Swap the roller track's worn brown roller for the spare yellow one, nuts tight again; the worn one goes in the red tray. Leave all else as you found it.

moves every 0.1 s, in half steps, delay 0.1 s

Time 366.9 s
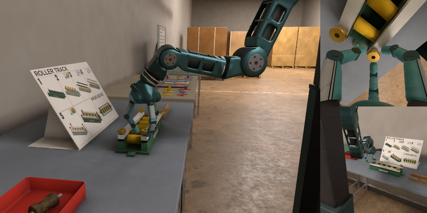C513 R489565448500600500600500495038t500473652i524514652m476514653e571511460

Rt500504500i497498500m504498500
Rt500505500
Ri496498500m504497500
Rt500505500i496498500m504497500
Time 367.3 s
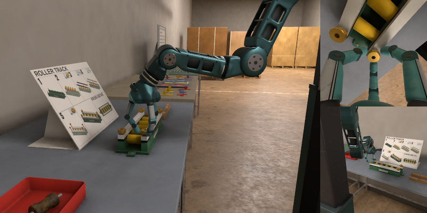C513 R489565448500600500600500495031t500477652i521512652m479512653e571511460

Rt500503500i496498500
Rt500502499i497498499m504498498
Rt500507497i492495496m509495495
Rt500508496i491495495m511494494
R502500500500516500500t500509496i490494495m512493494
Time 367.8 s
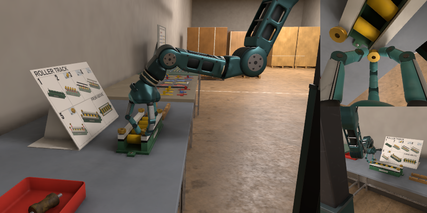C513 R489565448500600500600500495023t500480652i517510652m483510652e571511460

R502500500500558500500t500509496i489494495m512493494
R502500500500592500500t500510495i489493494m513493493
R502500500500608500500t500512495i487492493m515491492
R502500500500612500500t500513494i485491492m517490491
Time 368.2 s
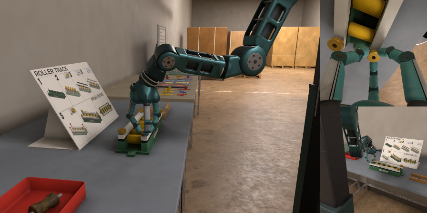C513 R489565448500600500591500459022t500480652i516509651m483510651e569510457

R502500500502612498500t500514493i484491491m518489490
R500500500502614498500
R500498500500614500500
R500498498500612500500
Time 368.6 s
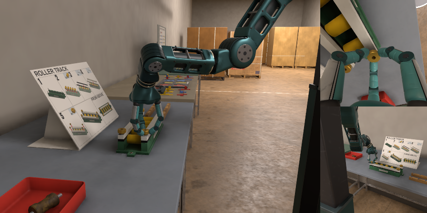C513 R489565448500600500531500405021t500481651i516509651m484509651e557503451

R500498500500612500500
R500498500498612502500
R500498500498614504500
R500498500496614504500
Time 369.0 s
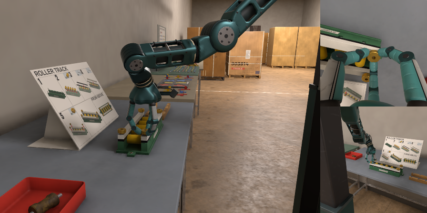C513 R489565448498600500450499413021t500481651i516509651m484509651e543491450

R500498500496612502500
R500498500496612500500
R500498500496612500500
R500498500496612498500
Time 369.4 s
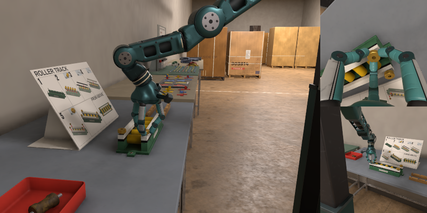C513 R489565448496600500402496479021t500481651i516509651m484509652e534481454

R498498502496612498500
R498498502496614498500
R498498502496612498500
R498498502498614498500
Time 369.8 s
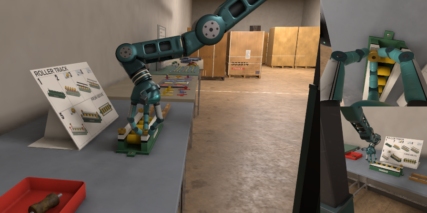C513 R489565447498600501419498558021t500481651i516509651m484509651e539489462

R500498502500614498500
R500498502500612500500
R500498502500614502500
R500498502500614504500
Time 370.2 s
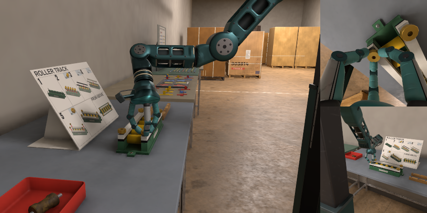C513 R489565447501600501489500599021t500481651i516509651m484509651e552501466

R502498502500614504500
R502498502502612502500
R502498502502610502500
R500498502502598502500
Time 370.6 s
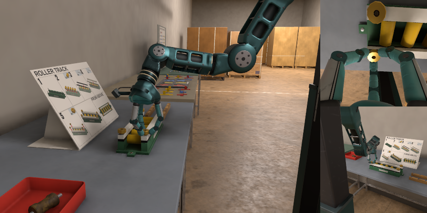C513 R489565447501600500566499575021t500481651i516509651m484509651e566509464

R500498502502558504500
R500498502502520502500
Rt500511495i487491493m514491492
Rt500509497i490493495m511493494
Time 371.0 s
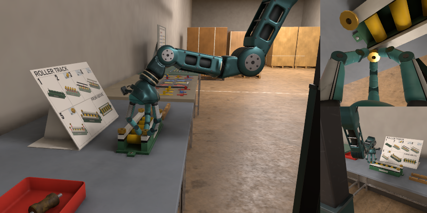C513 R489565447500600499593500537021t500481651i516509651m484509651e571511462

Ri490493495m511493494
Rt500509496i490493494m512492493
R502498502i490493495m511492494
R502496502t500508496i491493495m511493494
Ri491493495m510493494
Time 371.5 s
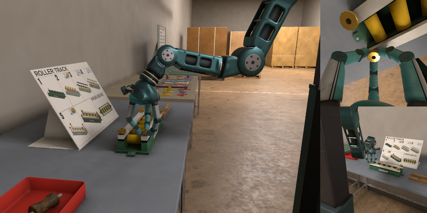C513 R489565447500600500593500537022t500480652i516510651m484509652e571511462

Rt500510495i490492494m512492493
Rt500512495i488491493m514491492
Rt500513494i486490492m516490491
R500496502500498500500t500506497i493495496m508495496
R500496502500494500500t500499500i501500500m499500500
R502496502500488500500
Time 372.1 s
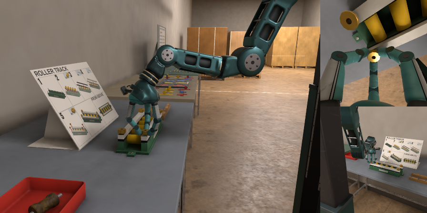C513 R489565447500600500592500539022t500480652i517510651m483510652e571511462

R500498502500478502500t500498500i501501500m499501500
R500500502500452500500t500498500i502501500m499501500
R502500502500418498500t500497500i503502500m498501500
R500500500500398500500t500497500i503502500m497502500
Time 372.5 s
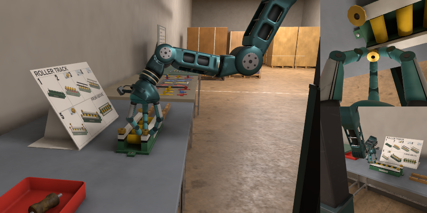C513 R489565448500600500579499562027t500477652i519511651m481511652e569511463

R498500500500392500500
R498500500500390500500t500498500i502501501m497502500
R498498500498390500500t500498500i502501501
R500500500498392500500i502501501
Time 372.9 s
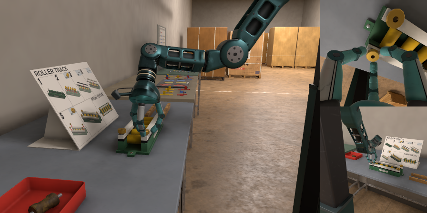C513 R489565448499600501510499600034t500474652i521512652m478513652e559505466

R500500500500392500500i502501500
R500498498500390500500
R498498498502392502500
R498500500502392502500
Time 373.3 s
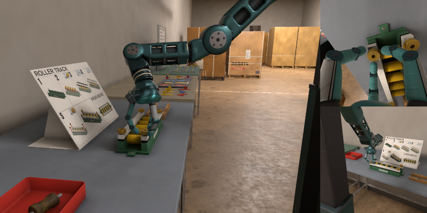C513 R489565448499600500435499576037t500473652i523513652m477513652e544494464

R500500498502392502500
R502498498502390502500
R502498498504390502500
R500498500504392500500
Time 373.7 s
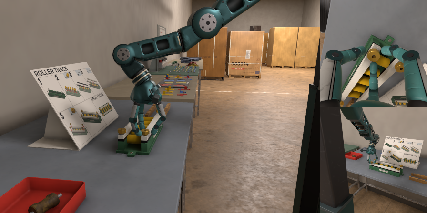C513 R489565448497600499400497505037t500473652i524514652m477513652e534482458

R500500500504392500500
R500500498504390500500
R502500498504390498500
R500500498504392498500
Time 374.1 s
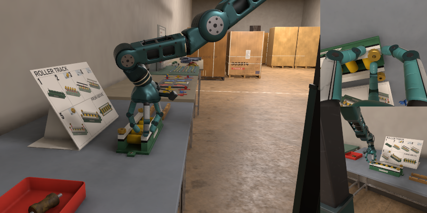C513 R489565448498600499428498431037t500473652i524514652m477513652e537485451

R500502498502392498500
R502500500502420498500
R502500502502462500500
hold
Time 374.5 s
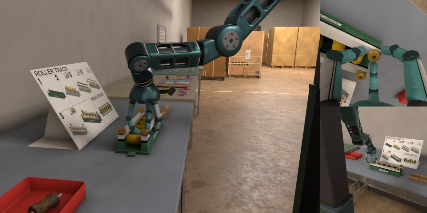C513 R489564448500600500485500401037t500473652i524514652m477513652e548495450

hold
hold
hold
hold
R500500498
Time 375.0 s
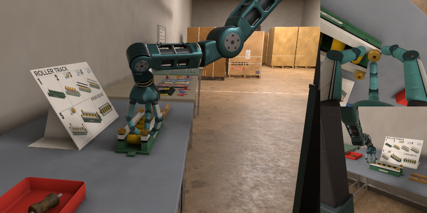C513 R489565448500600500486500401037t500473652i524514652m477513652e549496450

hold
R498502498
hold
hold
Rt500502500i498499500m502499500
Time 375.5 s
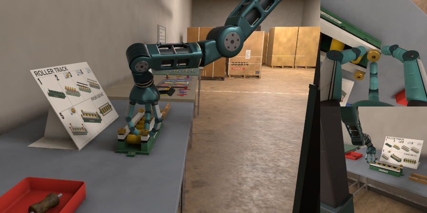C513 R489565447500600500486500401037t500473652i524514652m477513652e549496449

Rt500504500i496498500m504498500
hold
Rt500504500i496498500m504498500
Rt500504500i496498500m504498500
Rt500502500i497498499m503498499
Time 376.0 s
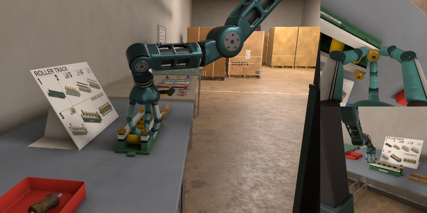C513 R489565447500600500486500401027t500478652i519511652m481511652e549496449

Rt500508497i489494495m511493495
Rt500515493i481489489m519489489
R500498500500510500500t500517492i479488488m522487487
R500498500500552502500t500515492i481489488m520488488
R500498500498592504500t500515493i482490490m519489489
